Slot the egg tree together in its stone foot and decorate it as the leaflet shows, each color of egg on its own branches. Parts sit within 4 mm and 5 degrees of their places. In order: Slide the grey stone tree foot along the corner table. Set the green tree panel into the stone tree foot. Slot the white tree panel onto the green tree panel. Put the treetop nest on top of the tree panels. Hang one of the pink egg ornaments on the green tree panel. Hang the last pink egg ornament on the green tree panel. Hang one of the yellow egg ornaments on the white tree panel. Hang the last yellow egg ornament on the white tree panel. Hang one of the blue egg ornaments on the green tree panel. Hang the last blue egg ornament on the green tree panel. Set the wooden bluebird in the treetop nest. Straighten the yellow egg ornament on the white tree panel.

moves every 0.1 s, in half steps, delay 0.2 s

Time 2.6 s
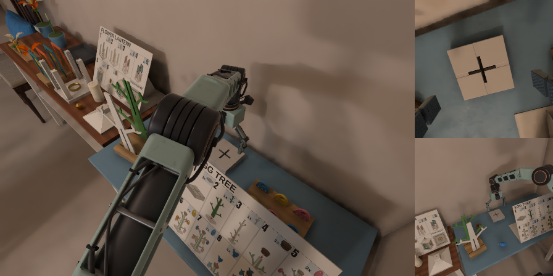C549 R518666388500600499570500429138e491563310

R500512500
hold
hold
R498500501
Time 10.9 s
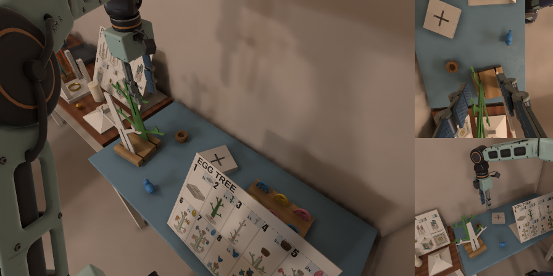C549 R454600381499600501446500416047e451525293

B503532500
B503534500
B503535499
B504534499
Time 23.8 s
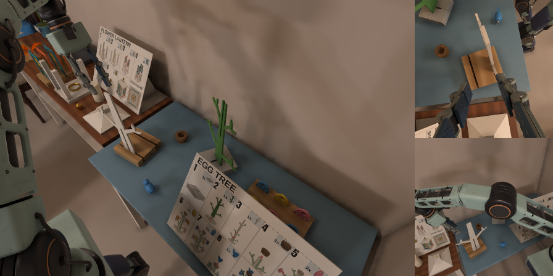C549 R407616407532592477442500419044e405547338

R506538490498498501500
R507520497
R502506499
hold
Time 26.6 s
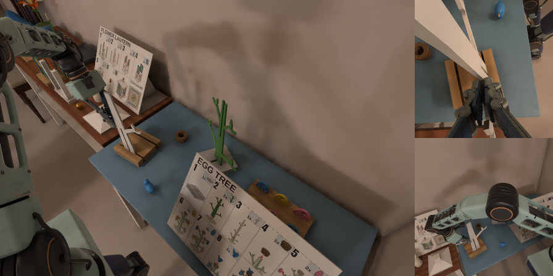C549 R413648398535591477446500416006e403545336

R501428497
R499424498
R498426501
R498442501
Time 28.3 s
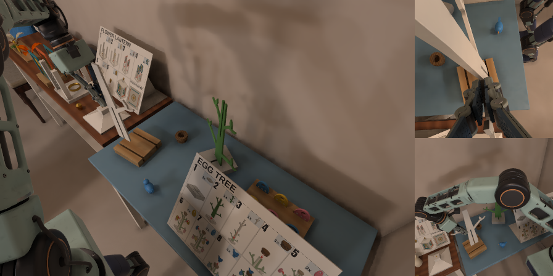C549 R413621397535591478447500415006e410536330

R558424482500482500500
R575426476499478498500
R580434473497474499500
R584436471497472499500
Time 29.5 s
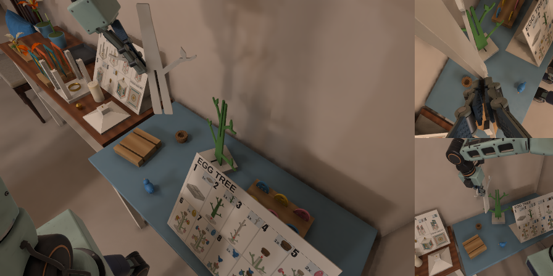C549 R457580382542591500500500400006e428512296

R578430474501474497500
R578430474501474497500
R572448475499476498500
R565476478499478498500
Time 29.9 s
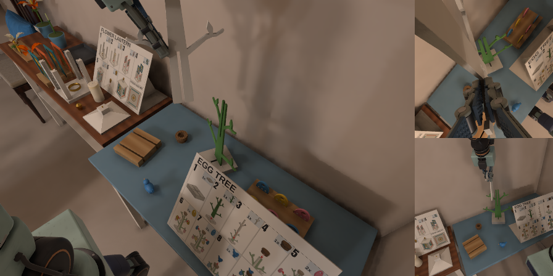C549 R474564377541591509521500402006e431509285

R547506487499484498500
R522526494499490498500
R504526500
R498514501
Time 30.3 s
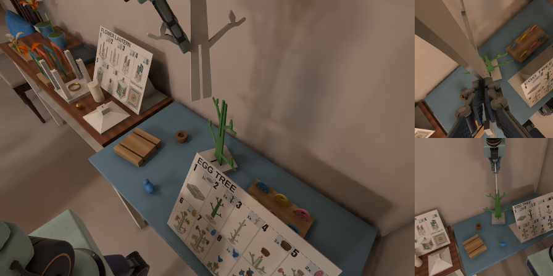C549 R487561372540591514535500406006e433508279

hold
hold
hold
R513500505501500502500
R528502509
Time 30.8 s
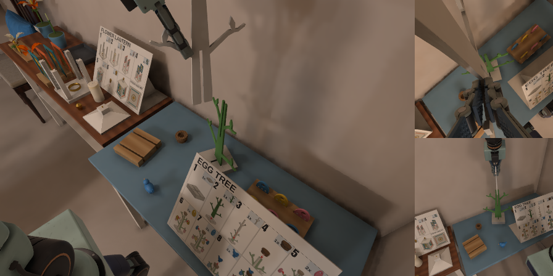C549 R486564373540590515536499407006e433508278

R544504514499500503500
R551502520500500504500
R558498524498500505500
R559496523500500504500
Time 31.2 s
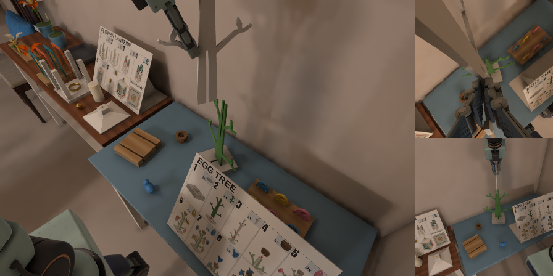C549 R493564375538591514536500407006e435509284

R551502518499500503500
R539508512501500502500
R522516509
R509520505
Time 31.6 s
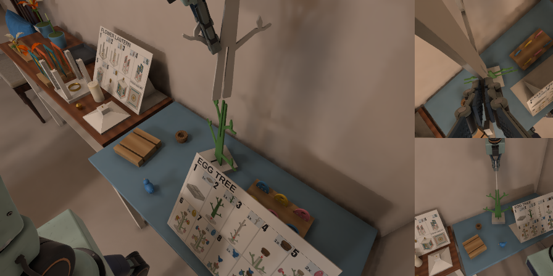C549 R504564379534593514536500407006e439511292

R500522500
R497526499
R497540499
R497558499
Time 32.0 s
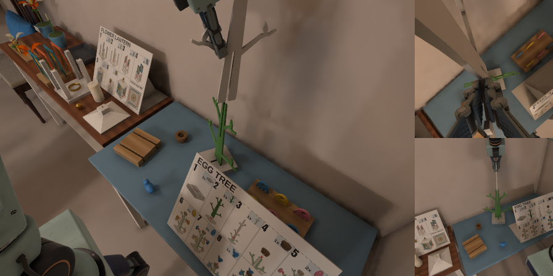C549 R507569380534593514536501407006e440511293

R497578499
R497594499
R495600498
R495594498
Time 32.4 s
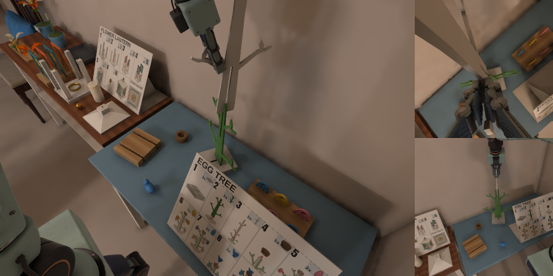C549 R506584380534593514536501407006e440511294

R495580498
R497562499
R498532501
R500510500
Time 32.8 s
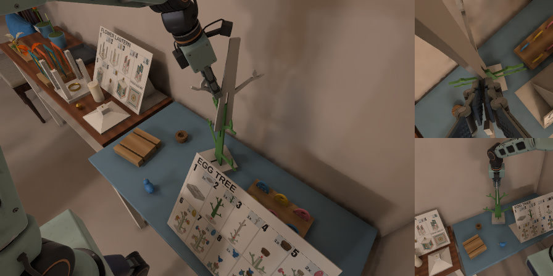C549 R506601379534593514536501407006e440512296

hold
hold
R497508499
R496516497
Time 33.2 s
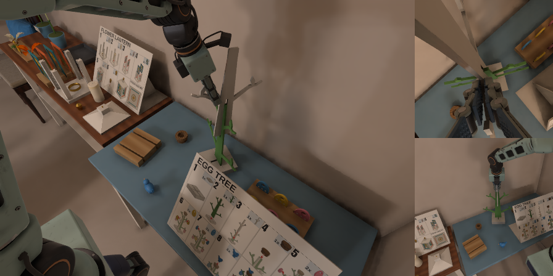C549 R505606379534593514536501407006e440513297

R496520497
R497524499
R497536499
R496548500
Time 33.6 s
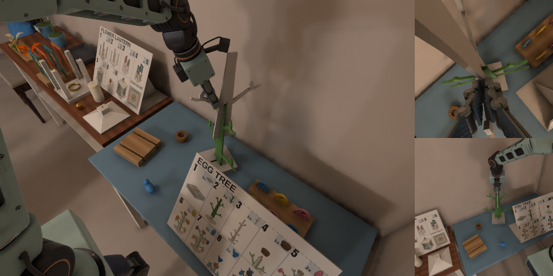C549 R505610379534593514536501407006e440513298

R494566501499498498500
R493582499501498497500
R493588499503500496500
R492584497501500497500
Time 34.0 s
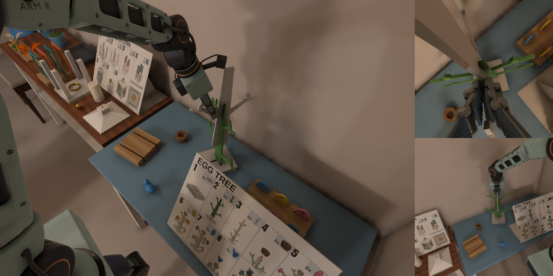C549 R504622379535593514536500407006e441514301

R492572497501500497500
R495556498501500497500
R497530499
hold
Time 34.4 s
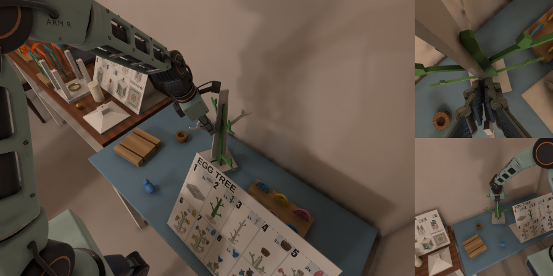C549 R502639378537592515536500407006e441518309

hold
hold
hold
hold
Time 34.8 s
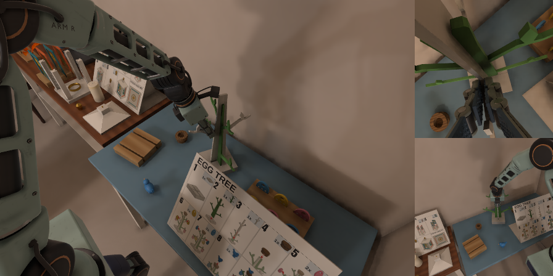C549 R502641378537592515536500407006e441519312

R500514500
R500528500
R500534500
R500528500
R500520500
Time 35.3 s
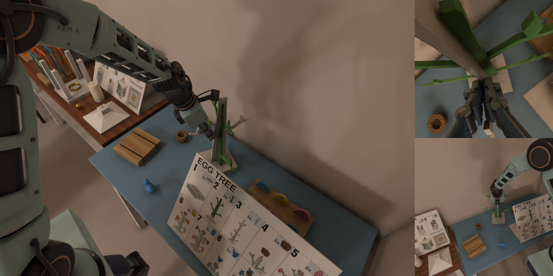C549 R502645378537592515536500407006e441521313

R500516500
hold
hold
hold
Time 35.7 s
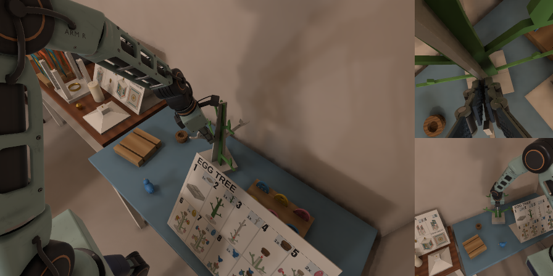C549 R502649378538591515536500407006e441523316

R500500500
R500500500498500501524
R500498500
R500498500500500500500
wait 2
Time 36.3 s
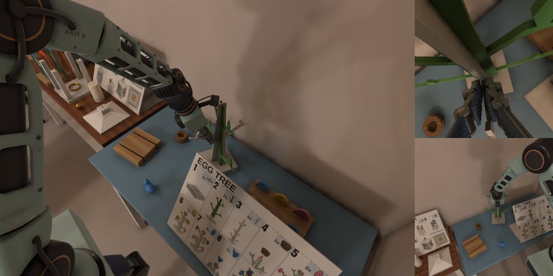C549 R502649378538592514536500407013e441523317

hold
R498498501
R492482497
R483462492
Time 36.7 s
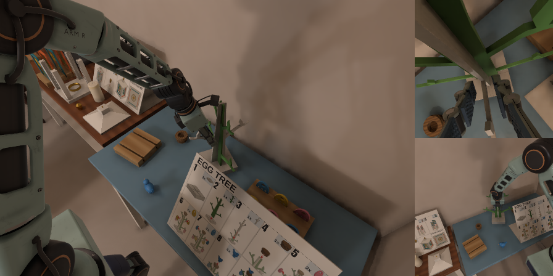C549 R502649378538591515536500407030e441522316

R474440488
R469424486
R463412487499504503500
R460416490498510505540
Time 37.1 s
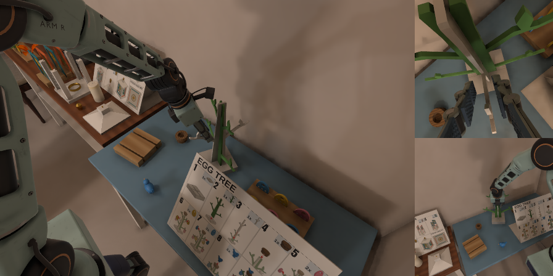C549 R497637376538591515536500407030e437516306

R457452516495524509540
R455496546495540513540
R460532565495548518540
R470548567496550520533
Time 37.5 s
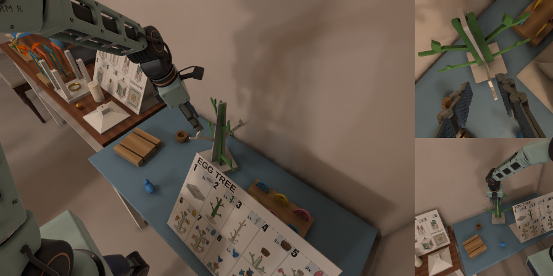C549 R489625377535593509524501403049e435514301

R476552562500550520500
R477552559503550521500
R475552558505548520500
R475554559507548519500
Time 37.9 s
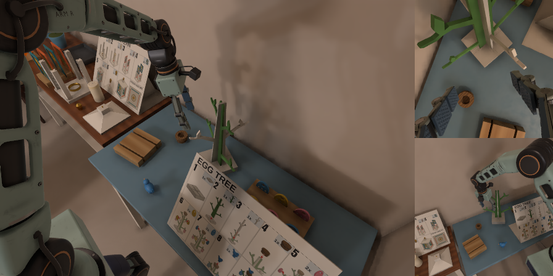C549 R482636393520598496481499402089e437528324

R473558559509546518500
R473566559510544515500
R475578554510538513500
R479584545509530509500
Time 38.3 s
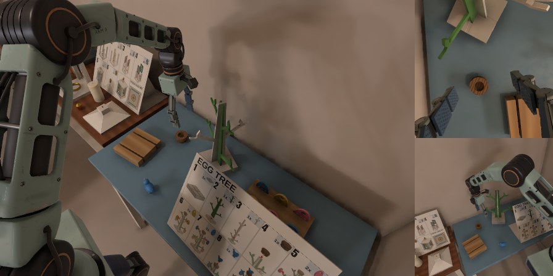C549 R477647405507600495452499412089e440537334

R487578528507520506500
R492570517506514504500
R496554506
R501538502503502501500
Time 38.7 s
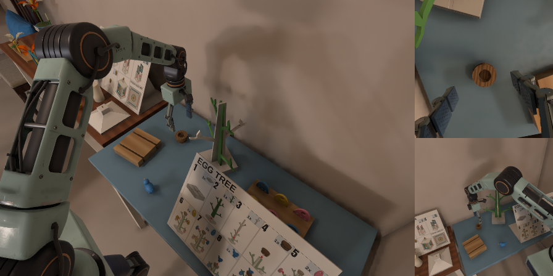C549 R473664413500600499435499424089e443550343

R500520500
hold
hold
hold
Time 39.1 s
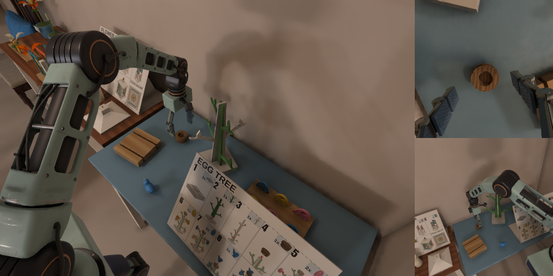C549 R473671413499600500433499426089e444554345

R500512500
R498528501
R496542502
R496550502
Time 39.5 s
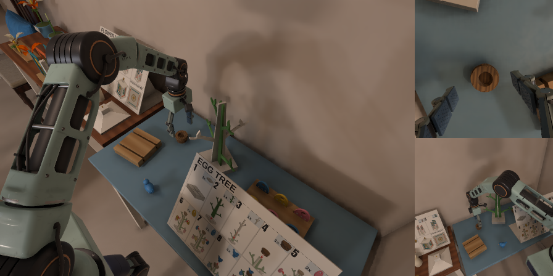C549 R473674413499600500433499425089e444556346

R498548501
R500542500503500501488
R500532500
R500522500500500500500
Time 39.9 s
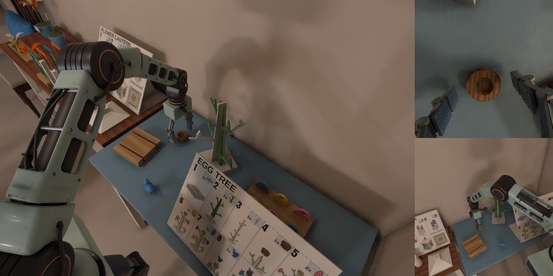C549 R472684414499600500433500425088e445562349

R500512500
R500504500
hold
R500498500500500500460
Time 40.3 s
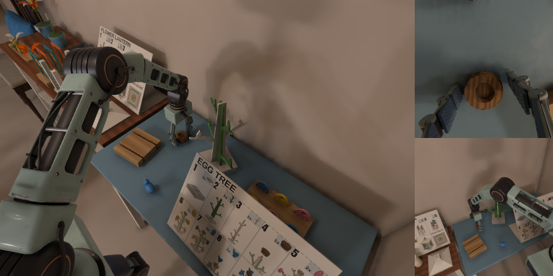C549 R472687414499600500433499425077e445564349

R500500500500500500460
R501500502500500500460
R500500500500500500460
R500500500500500500460
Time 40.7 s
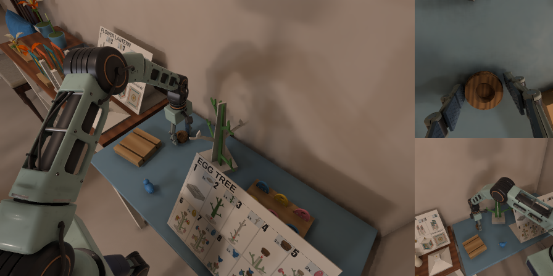C549 R472687414499600500433499425061e445564349

R500500500500500500490
R500500500500500500490
R500500500500500500490
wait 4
R500478500
R500454500
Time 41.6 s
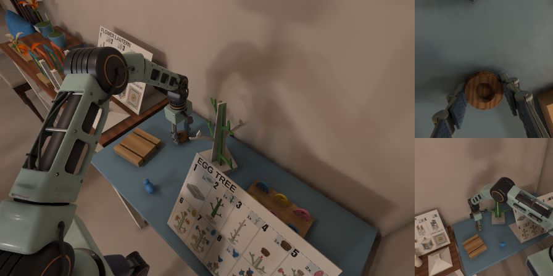C549 R472687414499600500433499425052e445564349

R505428496500496500500
R511414490500494500500
R517402485500494500500
R522398481498492501500
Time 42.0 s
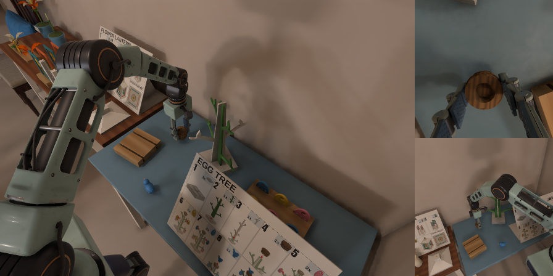C549 R473676413499600501435500424052e444554345

R525396479498490501500
R528398476498490501500
R532400474497488499500
R534400473497488499500
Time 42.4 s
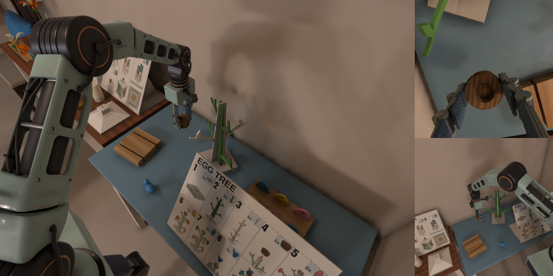C549 R478654409499600501440500420052e445542336

R535402472498486501500
R538402469498484501500
R538404469498484501500
R540406468500482500500
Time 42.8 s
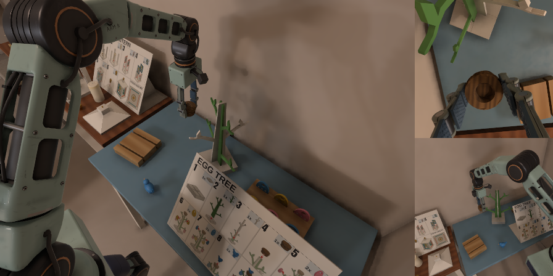C549 R485632403499600501448500414052e448533328

R542408467500482500500
R544408466498482501500
R546412463497480499500
R550414461497478499500
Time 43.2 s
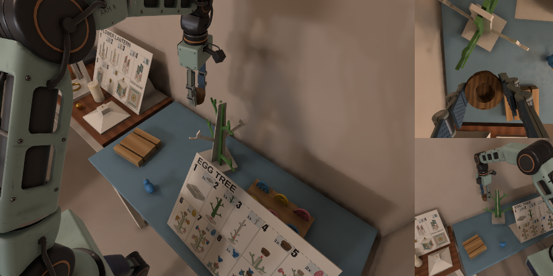C549 R494611396498600501460500408052e451527320

R554422455498478501500
R556438456500480500500
R548484462500482500500
R532528474497486499500
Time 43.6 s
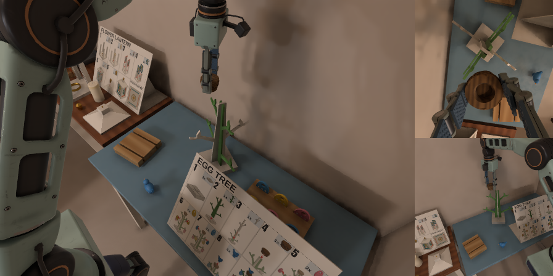C549 R505593387498600500476500403052e455525314

R516546488497492499500
R505540497
R500522500
R500508500
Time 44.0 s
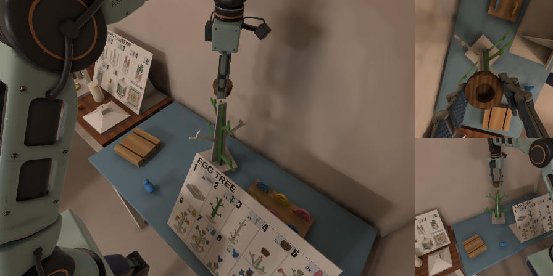C549 R511598382498600499484499401052e457525314

hold
hold
R500506500
R501516502
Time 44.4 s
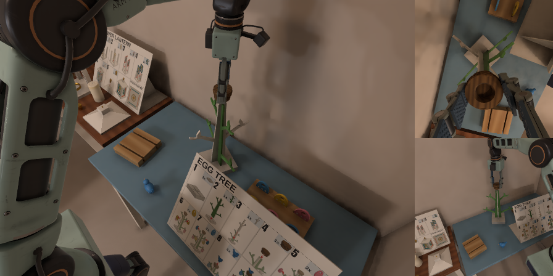C549 R511600382499600499484499401052e457525314

R501524502
R500530500501498502500
R500530500
R500524500502500499500
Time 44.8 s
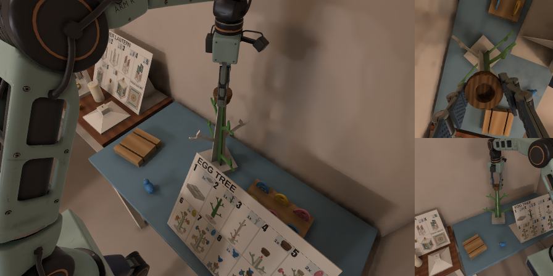C549 R511605382498600500484499401052e457525314

R500518500
R500512500
hold
hold
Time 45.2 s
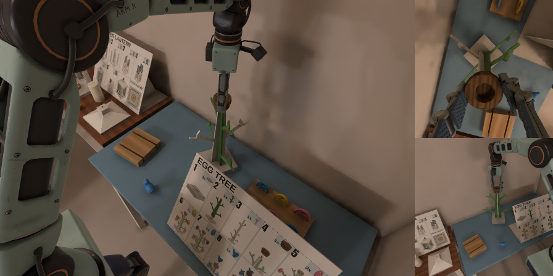C549 R511609382499600500484500401052e457525314

R500500500
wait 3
R500498500500500500520
hold
hold
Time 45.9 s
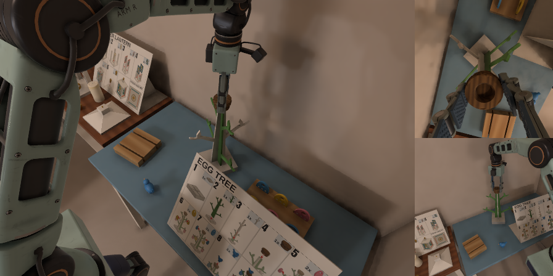C549 R511609382498600500484500401052e457525314

hold
R500496500
R500480500
R500458500
